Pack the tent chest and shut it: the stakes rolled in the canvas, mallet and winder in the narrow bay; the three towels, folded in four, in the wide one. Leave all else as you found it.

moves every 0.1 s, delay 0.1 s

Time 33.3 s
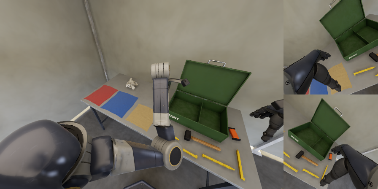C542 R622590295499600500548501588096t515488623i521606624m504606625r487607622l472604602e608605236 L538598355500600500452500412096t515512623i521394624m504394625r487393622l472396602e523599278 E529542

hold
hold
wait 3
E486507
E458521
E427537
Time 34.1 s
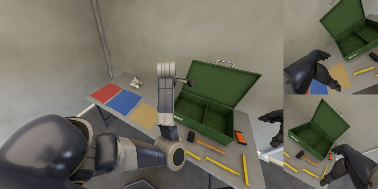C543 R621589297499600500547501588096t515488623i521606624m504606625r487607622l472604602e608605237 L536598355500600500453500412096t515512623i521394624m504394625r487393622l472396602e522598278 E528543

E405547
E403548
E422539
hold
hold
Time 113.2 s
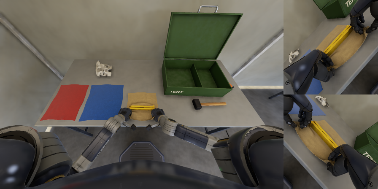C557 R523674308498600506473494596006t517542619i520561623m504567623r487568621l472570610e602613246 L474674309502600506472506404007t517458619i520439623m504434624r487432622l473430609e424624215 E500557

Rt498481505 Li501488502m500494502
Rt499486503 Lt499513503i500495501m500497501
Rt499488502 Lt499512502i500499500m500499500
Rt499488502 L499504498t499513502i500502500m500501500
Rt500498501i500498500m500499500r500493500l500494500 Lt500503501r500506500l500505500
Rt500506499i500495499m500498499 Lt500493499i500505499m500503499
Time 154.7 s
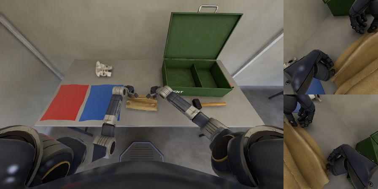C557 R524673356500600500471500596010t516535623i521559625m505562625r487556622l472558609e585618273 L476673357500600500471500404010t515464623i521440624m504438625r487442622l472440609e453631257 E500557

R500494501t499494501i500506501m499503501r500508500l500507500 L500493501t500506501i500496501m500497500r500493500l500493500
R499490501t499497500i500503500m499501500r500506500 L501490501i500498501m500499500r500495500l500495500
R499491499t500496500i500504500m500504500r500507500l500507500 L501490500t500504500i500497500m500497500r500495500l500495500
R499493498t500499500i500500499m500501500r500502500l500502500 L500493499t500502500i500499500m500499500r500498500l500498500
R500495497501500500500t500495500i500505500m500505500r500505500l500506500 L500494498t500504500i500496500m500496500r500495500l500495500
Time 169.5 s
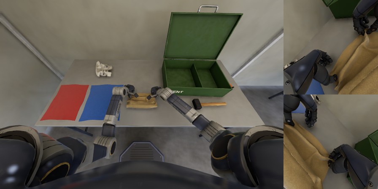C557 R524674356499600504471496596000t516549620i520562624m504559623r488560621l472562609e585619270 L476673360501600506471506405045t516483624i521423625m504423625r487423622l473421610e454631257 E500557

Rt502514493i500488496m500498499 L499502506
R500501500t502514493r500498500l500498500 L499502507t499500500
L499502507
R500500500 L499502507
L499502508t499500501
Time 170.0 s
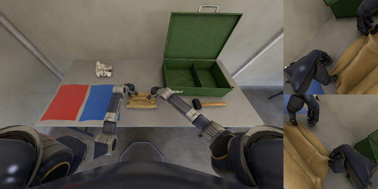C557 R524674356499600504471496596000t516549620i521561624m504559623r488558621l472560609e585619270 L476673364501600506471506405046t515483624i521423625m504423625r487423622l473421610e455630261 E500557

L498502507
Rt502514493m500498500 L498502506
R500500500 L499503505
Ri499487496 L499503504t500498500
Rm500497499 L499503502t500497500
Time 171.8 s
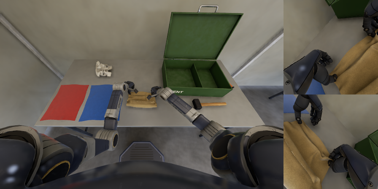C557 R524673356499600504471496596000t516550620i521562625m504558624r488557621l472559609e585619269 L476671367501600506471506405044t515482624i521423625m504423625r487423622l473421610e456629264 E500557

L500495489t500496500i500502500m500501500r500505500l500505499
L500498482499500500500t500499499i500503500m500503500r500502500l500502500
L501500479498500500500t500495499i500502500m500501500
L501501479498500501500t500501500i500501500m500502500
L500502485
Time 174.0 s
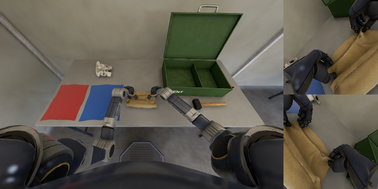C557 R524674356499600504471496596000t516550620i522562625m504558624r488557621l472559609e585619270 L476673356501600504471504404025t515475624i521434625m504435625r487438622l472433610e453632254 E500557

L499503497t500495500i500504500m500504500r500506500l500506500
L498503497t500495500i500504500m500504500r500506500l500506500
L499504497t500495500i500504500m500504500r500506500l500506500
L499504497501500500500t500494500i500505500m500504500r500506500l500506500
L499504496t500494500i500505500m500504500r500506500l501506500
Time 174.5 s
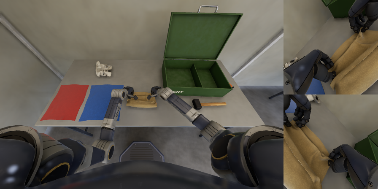C557 R524674356499600504471496596000t516550620i522562625m504558624r488557621l472559609e585619270 L476673355502600505471505404015t515470625i521440625m504441625r487447622l472442610e452632252 E500557

L498504496t500493500i500505500m500504500r500505499l501506500
Lt500493499i500505500m500504500l500506499
Lt500493499i500505500m500504500
Lt500493499i500505499m500505500
Lt500494500i500506499m500505500
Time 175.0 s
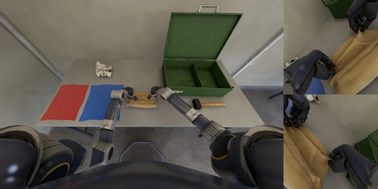C557 R524674356499600504471496596000t516550620i522562625m504558624r488557621l472559609e585619270 L475673354502600505471506405002t515464625i521447626m504446625r487453621l472450609e452632251 E500557

Lt500494500m500505500
Lt500493500i500505499m500504500
Lt500494499i500503499m500501500
Lt501489497i499506498m500502499
L499505498t501485495i499509497m500503498
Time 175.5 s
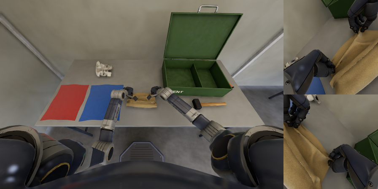C557 R524674356499600504471496596000t516550620i522562625m504558624r488557621l472559609e585619270 L475673354502600506471506405000t515462626i521449626m504451626r487453621l472451609e452632251 E500557

Lt501484495m500504498
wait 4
Rt502516492m500496499 Lt502482493i498510496
Rt502517491i498484495 Lt503472488i498515494m501506497
Rm501496498r500499500 Lt504465483i497519491m501508495
Rt503518490i499483494l500499500
Rt503519490m501496498 Lt505466483m502509495
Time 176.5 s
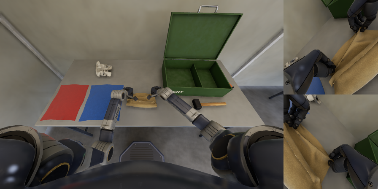C557 R524673356499600504471495596000t516550620i521561625m504557624r488557621l472559609e585619270 L475673354502600506471506405000t514458625i524451625m502452625r487453621l472451609e452632251 E500557

Lt505467484
hold
Rr500499500 Li495518491
hold
R500500500 L499503499
R500498499 L499501499
R500496499l501499500 L499498498
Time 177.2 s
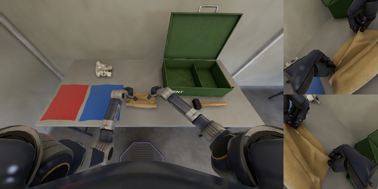C557 R524673356499600504471496596000t517550620i523561625m505558624r488555621l472558609e585619270 L475673354502600506471506405000t514457625i523450626m504451626r487453621l472451609e452632251 E500557

R500494499 L499495498
R499491498m500495498 L500492497
R499489496 L500489496
R500489494 L500488494
R500488493e505497499 L500488494
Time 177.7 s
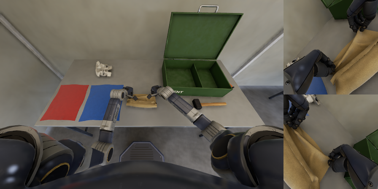C557 R524669354499600504471496596000t516550620i523561625m504557624r488555621l473557609e586619269 L475668352502600506471506405000t514457625i523450626m504451626r487453621l472451609e451632250 E500557

R500488494 L500489494
R500490495 L500490495
R499493495 L499493495
hold
hold
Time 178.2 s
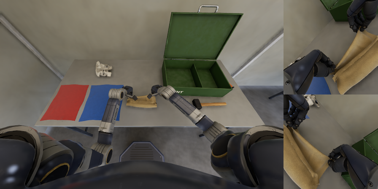C557 R524665352499600504471496596000t516550620i523561625m504557624r488555621l473557609e587618268 L475665350502600505471506405000t514457625i523450626m504451626r487453621l472451609e451632248 E500557

hold
hold
R500494495501500500500 L500497497501500500500
R500489491502500501500 L500494494502500499500
R500486487504500501500 L500492490503500499500
R500486484505500501500 L499492488504500499500
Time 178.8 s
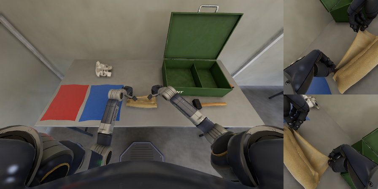C557 R525661349498600507471492595000t516550620i523561625m504557624r488555621l473557609e588620264 L475663348503600508471508405000t514457625i523450626m504451626r487453621l472451609e450633245 E500557

R500489482505500501500 L499494488505500499500
R500493482505500501500 L500496488505500498500
R500497481505500502500e502504474 L500498487505500498500
R499501479506500502500 L499500486505500499500
R499503478506500502500 L499500485505500499500
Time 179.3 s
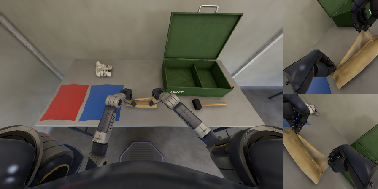C557 R525658340495598518472481594000t516550620i523561625m504557624r488555621l473557609e588623249 L475661342505598517471518406000t514457625i523450626m504451626r487453621l472451609e445633235 E500557

R499504477506500502500 L500500485506500498500
R500506478506500502500 L500500486506500498500
R500507480506500502500e513492481 L500501487506500498500
R500509482506500502500e514490486 L500503487506500498500
R499510483506500502500e512491487 L499504488506500498500
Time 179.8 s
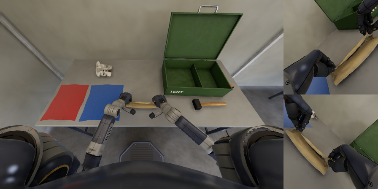C557 R524661331492595529473470591000t516550620i523561625m504557624r488555621l473557609e593620238 L475661336508596527472528408000t514457625i523450626m504451626r487453621l472451609e440631226 E500557

R499511484506500502500e508492487 L499505489505500498500
R500512485505499501500e507493490 L500506490504500498500
R500511487503499501500e514490505 L499506491504500499500
R500508491503500501500e519487520 L499505493503500499500
Re514490517
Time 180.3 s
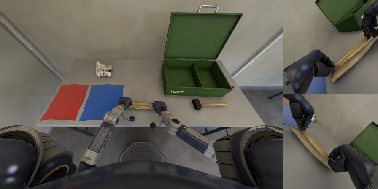C557 R524667323489592538473460588000t516551620i523561625m504557624r488555621l473557609e601614237 L475664331511593535473537411000t514457625i523450626m504451626r487453621l472451609e435627217 E500557

hold
R500500499
hold
hold
hold
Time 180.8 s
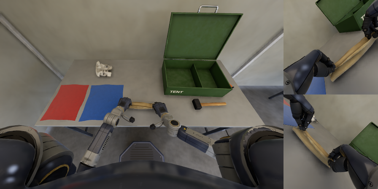C557 R524667323489592539473460588000t516551620i523561625m504557624r488555621l473557609e602613238 L475664331511593535473537411000t514457625i523450626m504451626r487453621l472451609e435627217 E500557

Re502498504
Rt502515492i498485494m500496498e504497507 Lt504472487i496516493m500508496r500499500
R500499499t501508496i498488496m500498499r500501500l500501500e505496509 L500499498t502488494i498505497m500499498r500494501l499495501
Rt499493501i498495498m500502500r500505500l500505500e505496509 Lt501499499i498499499m500497499l500495501
R500498498499500500500t499481504i499502500m500506501r500509500l500507500 Lt502510500i499488501m501488500r500487501l500488501
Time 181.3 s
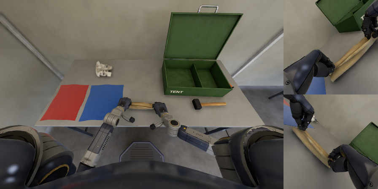C557 R524667323489592539473460588000t516549620i522561625m504558624r488557621l473559609e604612242 L475664330511593535473537411000t514457624i522448626m504449625r487448622l471447610e435627216 E500557

R500498499t499481504i499501500m500505502r500506500 L500498499499500501500t502506500i498495499m500494500r500496500l501496500
R499497500498500499500t500480503i500508501m500508501r500508500l500508500 L500497500498500501500t501514500i499489499m500488500r500490499l501489500
R499496502497500499500t500492501i500503500m500503500r500503500l500504500 L500496501497500501500t500504500i500498499m500497500r501497499l501496499
R499494505495500498500t500492500i500507500m500507500r500507500l500507500 L501496502495500501500t500509500i500491500m500492500r501491500l500490500
R498492507493500498500t500498500i500503500m500503500r500503500l500503500 L502495504494500502500t500504500i500496500m500496500r500495500l500495500
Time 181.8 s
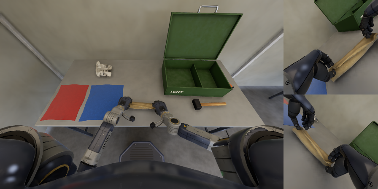C557 R524665324490594533473465590024t515527624i521566625m504566625r488567621l473568609e605611247 L476663331509595531472532409016t515469624i521437625m504437625r488438621l473436609e436628219 E500557

R497491508491500497500t500494500i500506500m500506500r500506500l500507500 L502494505493500502500t500508500i500492500m500492500r500491500l500491500
R497491509491500497500t500497500i500503500m500503500r500503500l500503500 L502494506492500502500t500503500i500497500m500497500r500496500l500497500
R497491509491500497500t500494500i500506500m500505500r500505500l500506500 L502494506492500503500t500507500i500493500m500493500r500493500l500493500
R497492510491500497500t500497500i500503500l500503500 L502494505492500503500t500504500i500497500m500496500r500497500l500496500
R496494510492500497500t500495500i500505500m500505500r500505500l500505500 L502495505492500502500t500507500i500494500m500494500r500494500l500494500
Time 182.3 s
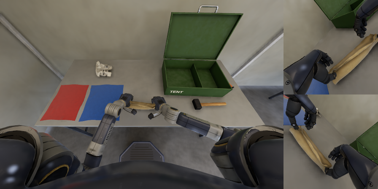C557 R523661328495598518472481594037t515521624i521573625m504573625r488573621l473575609e605608258 L477661333505598518471519406033t515477624i521429625m504429625r488428622l472427610e440631227 E500557

R497495510492500498500 L502497506492501502500t500504500
R497496510492499498500t500496500i500504500m500504500r500504500l500504500 L502497506493501503500t500505500i500495500m500495500r500495500l500495500
R496496511493499498500t500497500i500503500m500503500r500503500l500503500 L502497506493501503500
R496497510494499498500t500497500 L502498505494501502500t500504500i500496500m500496500r500496500l500496500
R497497507496499498500 L502498504495501501500m500498500
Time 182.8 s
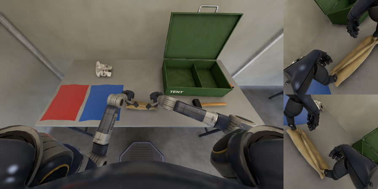C557 R521659334499600503470497595047t515516624i521578625m504578625r488579621l473581609e602605272 L478659336501600504469504405046t515483624i521423625m504422625r488422621l472420610e446633238 E500557

R498498503498500499500 L501498502497500501500
R499499500
hold
hold
hold
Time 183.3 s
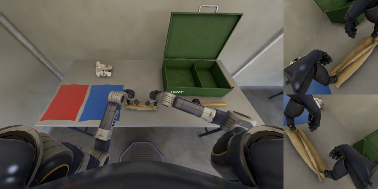C557 R521659335500600500470500595049t515514624i521579625m504579625r488579621l473581609e601603277 L478659337500600500469500405050t515486624i521420625m504421625r488420621l472418610e448633243 E500557

hold
hold
hold
R501500500498498499500t500498500i500502500m500502500r500502500l500502500 L501500500496500501500t500502500i500499500m500498500r500499500l500499500
R501501500496497499500t500496500i500504500m500504500r500504500l500504500 L502501502492499502500t500504500i500497500m500496500r500497500l500497500
R502502501494497498500 L503503504490498503500
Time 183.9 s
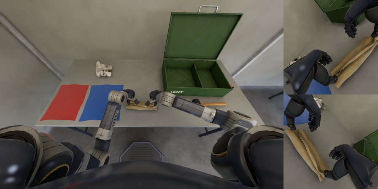C557 R521659335501600499468501595050t515514624i521579625m504579625r488580621l473582609e601602277 L478659337499600498469498405050t515486624i521420625m504420625r488420621l472418610e449633244 E500557

R502502501493497497500t500497500i500503500m500503500r500503500l500503500 L504504504488497504500t500504500i500496500m500497500r500496500l501497500
R502502501494497497500t500498500i500502500m500502500r500502500l500502500 L504504504486496504500
R501502500494497498500 L503504504486496504500
R500502500494498498500 L501506503487497504500
R500503500495500498500 L500507503487497503500
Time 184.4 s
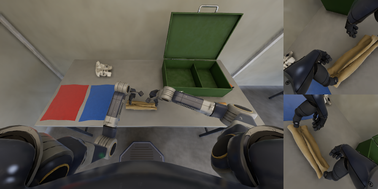C557 R522661335506599486463515592059t515510624i521584625m504584625r488584621l472587609e599598284 L480662339493596472477471407060t515491624i521416625m504416625r488415621l473413610e456630260 E500557

R500504500496500498500 L500509502487496503500
R499504500496500498500 L500510502487496503500
R499503500496500499500 L500510502489497502500
R499503499497500499500 L499508501492498502500
L499504499496499501500
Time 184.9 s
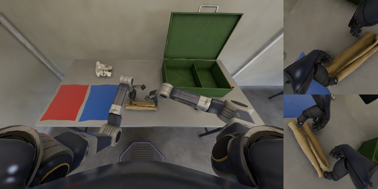C557 R522663335508597478464524590059t515510624i521584625m504584625r488584621l472587609e597597287 L480667339491586450484449415060t515491624i521416625m504416625r488415621l473413610e460625271 E500557

hold
R500499499
hold
Lt500502500i500498500m500498500r500498500l500498500
L501500500500499500500
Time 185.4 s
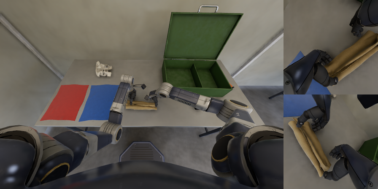C557 R522663335509597478464524590059t515510624i521584625m504584625r488584621l472587609e597597287 L480667339491585448485447417060t515491624i521416625m504416625r488415621l473413610e460625271 E500557

R502499499 L501500499500498500500t500503500i500497500m500496500r500497500l500497499
R503498499 L502500498500497500500t501503500i500497500r500497500l500497499
R503498499 L502501498500497500500t501503500i500497500m500497500r500497500
R503498499 L502501498500497500500t500504500i500497500m500497500r500497500l500497499
R503498499 L502501497500497500500t500503500i500497500m500497500r500497500l500498499
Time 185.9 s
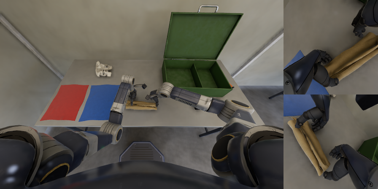C557 R524663335509597478464524590059t515510624i521584625m504584625r488584621l472587609e598596286 L481668339493585447489447416069t515495624i521411625m504411625r487410622l473408608e461625271 E500557

R502499499
R502499499 L500500497500499500500t500501500
L500500495
R501499499 L500501493i500498500
R501500499 L499501492500500500500l500501501
